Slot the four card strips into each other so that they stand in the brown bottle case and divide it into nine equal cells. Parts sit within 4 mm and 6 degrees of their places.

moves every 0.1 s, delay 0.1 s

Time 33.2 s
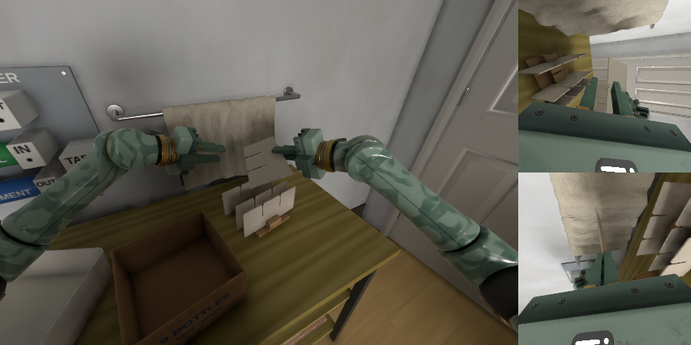C533 R509557366425526561536593505002e595572283 L474560367572537558551414491025e394569281 E501533

R501502502507494484500 L497513498508508512500
R501501502507493484500 L499513498509508512500
R501502502507493485500 L501512497509509512500
R502502502507494485500 L503512496508509512500
R502502502507494485500 L504512494508508512500
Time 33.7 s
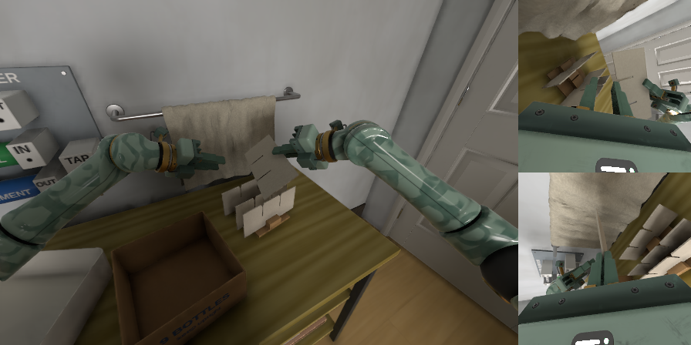C533 R509558367427540556559577522002e594565286 L473567366572544553565431469025e393567281 E501533

R502502502506494484500 L506513493508508512500
R501502502507493484500 L508513493508509513500
R501502502507493485500 L511513493508509513500
R502502502507494485500 L513512492508509512500
R503501503507494484500 L514512490508509512500
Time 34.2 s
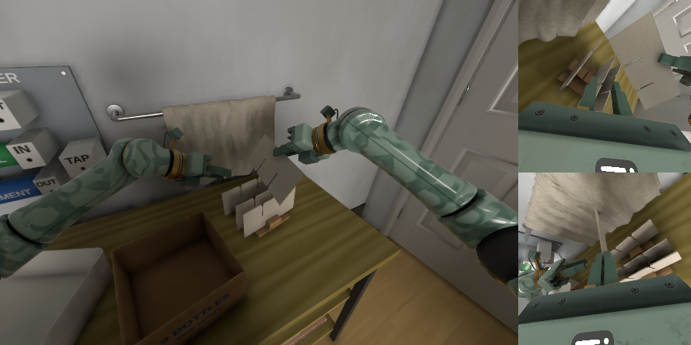C533 R510560369434553553575554539002e592559289 L477575362569553549572453449025e393565282 E501533

R502501503507494484500 L515512490509508512500
R502502502507494485500 L516513489509508512500
R502502503507493485500 L518513489508509512500
R503501503507493485500 L519513489508509512500
R503501503507494485500 L519512488508508512500
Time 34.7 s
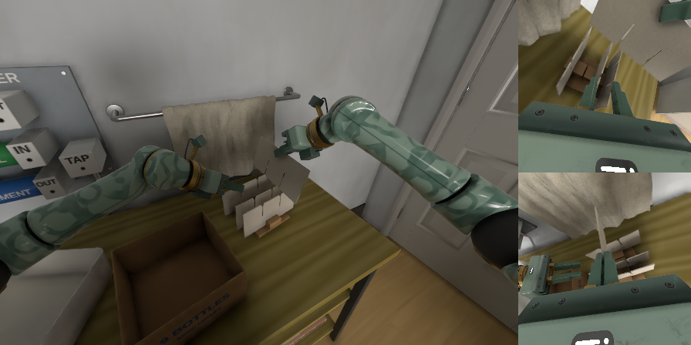C533 R512561371445564554581525554002e589554292 L486582357565560547570479431025e396564285 E501533

R502501502506495486500 L518511489507507511500
R501500502505495488500 L516509490506507510500
R501501501504496491500 L512507493505505507500
R501500501503498494500 L507504495503503504500
R501499500502499497500 L504502497501502502500
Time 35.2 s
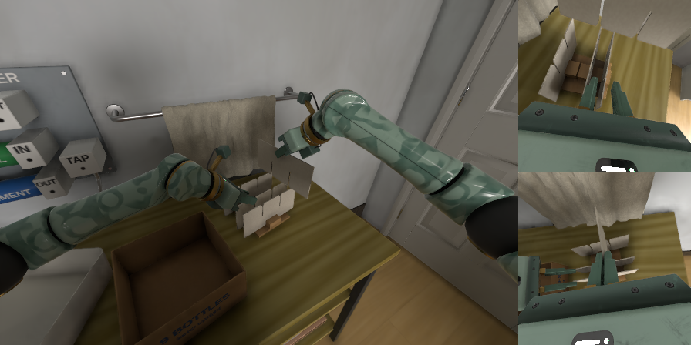C533 R513562372455570556579502562002e586550293 L494587352559565547563499422025e401563288 E501533

hold
R500500499
L500499499
hold
L501501500
L502505501
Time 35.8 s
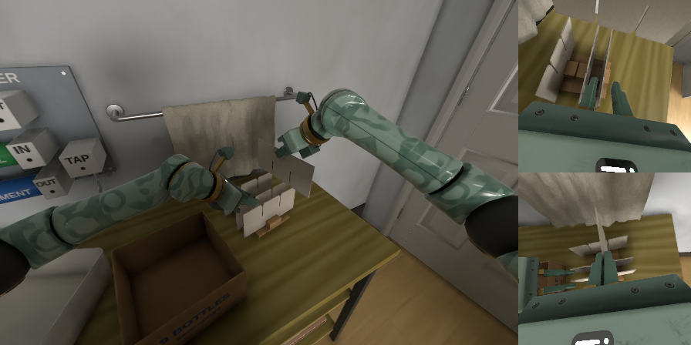C533 R513562372455570556578500562002e586549294 L495587352559566547562500422025e401563289 E501533

L504511502
L506517504
L507520505
L508521506501500501500
L507518505
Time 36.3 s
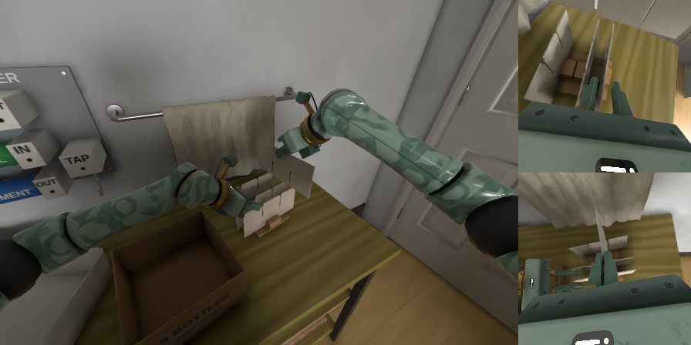C533 R513562372455570556578500562002e586549294 L497594354559566547562500421025e404566289 E501533

L505512503
L502507501
hold
hold
L501499500500500500475
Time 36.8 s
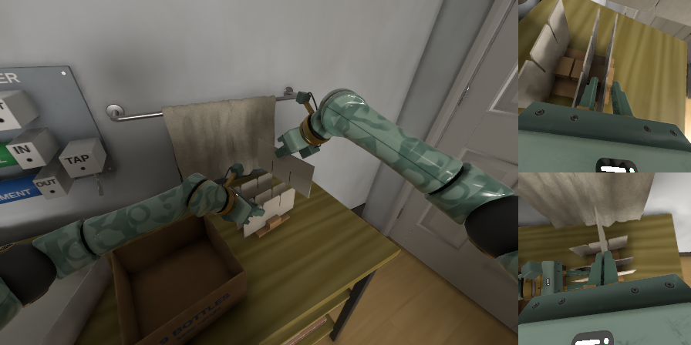C533 R513562372455570556578500562002e586549294 L500601355559566547562501422025e407569289 E501533

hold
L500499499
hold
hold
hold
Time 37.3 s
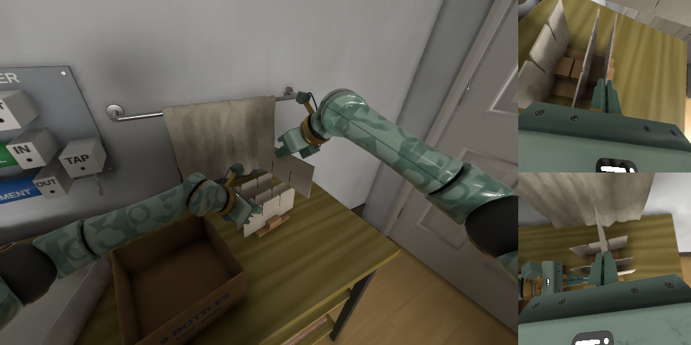C533 R513562372455570556578500562002e586549294 L500601355559566547562501421002e407569289 E501533

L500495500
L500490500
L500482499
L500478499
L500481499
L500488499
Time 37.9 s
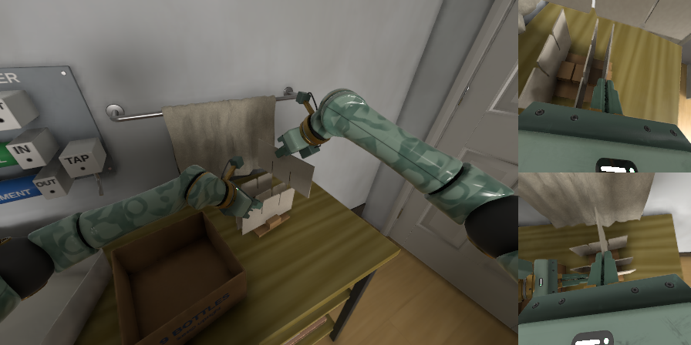C533 R513562372455570556578500562002e586549294 L500594355559566547562501422003e407566290 E501533

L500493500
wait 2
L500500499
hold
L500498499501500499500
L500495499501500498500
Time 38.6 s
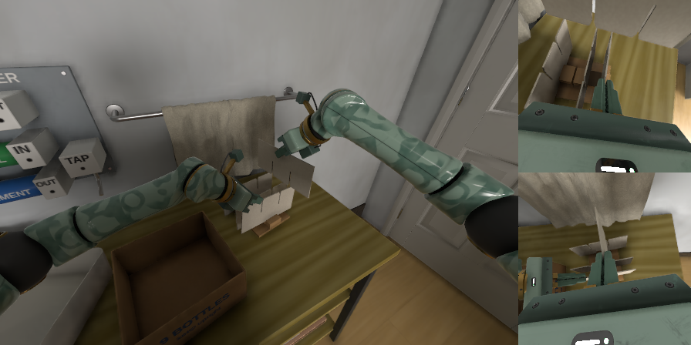C533 R513562372455570556578500562002e586549294 L500591356559566547562501422002e407564291 E501533

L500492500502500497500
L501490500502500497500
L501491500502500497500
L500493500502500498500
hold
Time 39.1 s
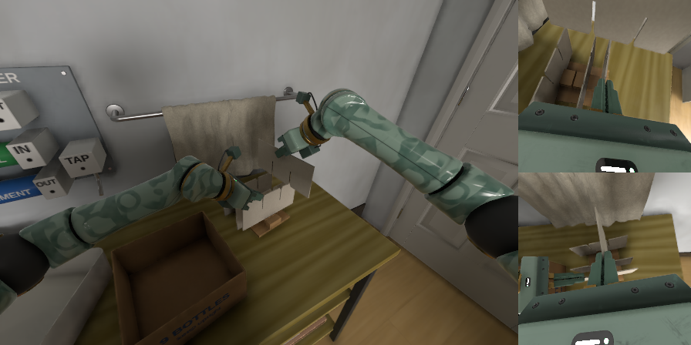C533 R513562372455570556578500562002e586549294 L500587356562562549562500422002e406565290 E501533

hold
hold
L503499496
L506499492
L510500487501501499500e500500500
L512501484
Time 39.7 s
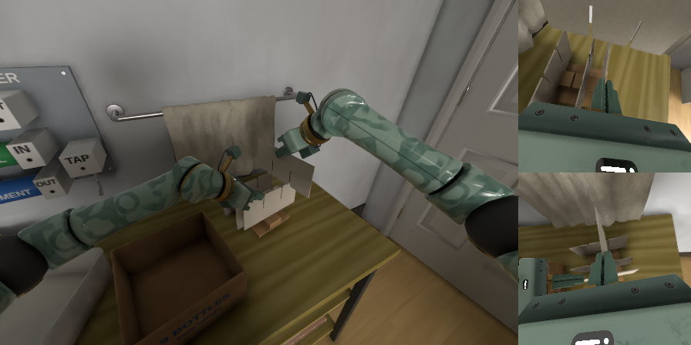C533 R513562372455570556578500562002e586549294 L501587354562561550562501422002e406565290 E501533

R500503500 L509502486
R500507500 L506506490
R500512501 L503511496
R500516502 L501515498
R500517502 L500517499
